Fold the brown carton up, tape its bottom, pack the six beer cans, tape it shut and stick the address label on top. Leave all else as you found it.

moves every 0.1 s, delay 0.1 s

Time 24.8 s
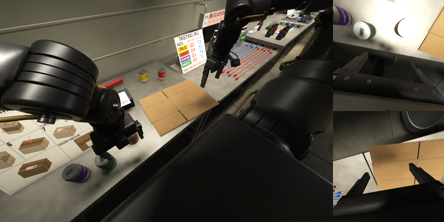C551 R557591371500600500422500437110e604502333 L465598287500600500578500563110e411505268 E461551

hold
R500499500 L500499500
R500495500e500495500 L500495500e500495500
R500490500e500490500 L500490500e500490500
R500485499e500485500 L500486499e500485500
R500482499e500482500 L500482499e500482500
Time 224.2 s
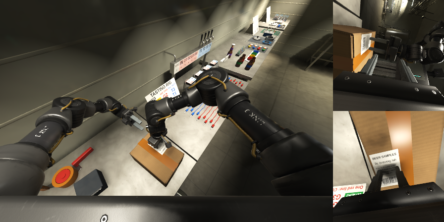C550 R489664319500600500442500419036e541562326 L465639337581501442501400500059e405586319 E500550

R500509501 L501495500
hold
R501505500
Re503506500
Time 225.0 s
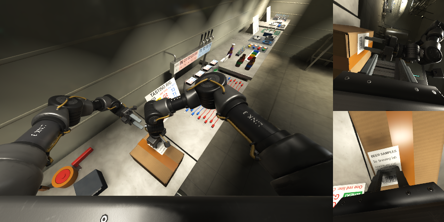C550 R487664320500600500442500419036e540565326 L465637337581501442501400500059e403584319 E500550

R484498511
R485505510
R490510507
R497512503
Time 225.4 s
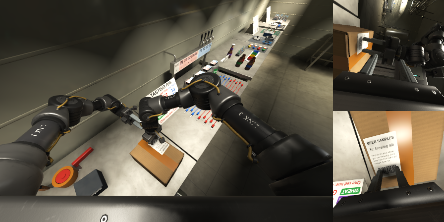C550 R481664325500600500442500419036e534565324 L465637337581501442501400500059e403584319 E500550

R500509501
R500505500
hold
R500504500
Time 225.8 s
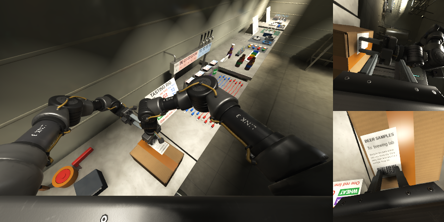C550 R480666326500600501442501419036e533567324 L465637337581501442501400500059e403584319 E500550

R500496500
R500484500500500500524
R501468500
R501456499
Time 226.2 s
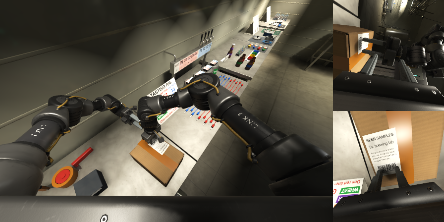C550 R481659325500600501442500419044e535562324 L465637337581501442501400500059e403584318 E500550

R501453499e505465504
R500453499e504463502
R500463500
R500475500e501478499
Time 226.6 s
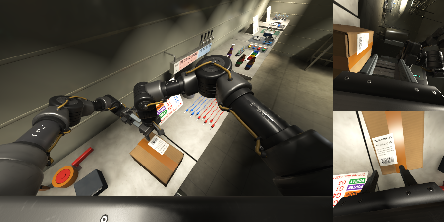C550 R481642325500600501442501419060e536551326 L465638337581501442501400500059e403584319 E500550

R500487500e499482498 L500500500
R500492500e498487498
Re499493499
hold
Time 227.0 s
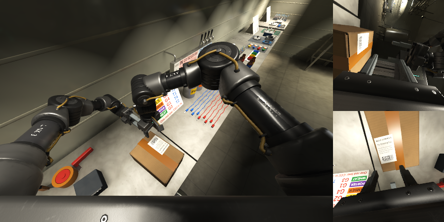C550 R481636325500600501442500419060e537543325 L465637337581501442501400500059e403584319 E500550

hold
hold
hold
hold
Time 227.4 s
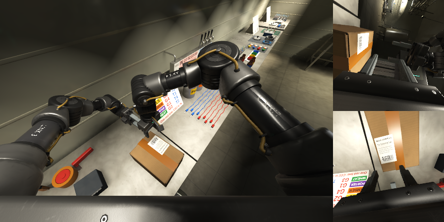C550 R481636325500600501442500419060e536542325 L465637337581501442501400500059e403584319 E500550

hold
hold
hold
hold
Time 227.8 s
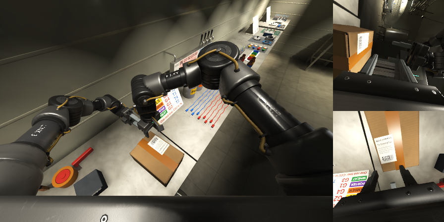C550 R481636325500600501442500419060e536542325 L465637337581501442501400500059e403584319 E500550

done
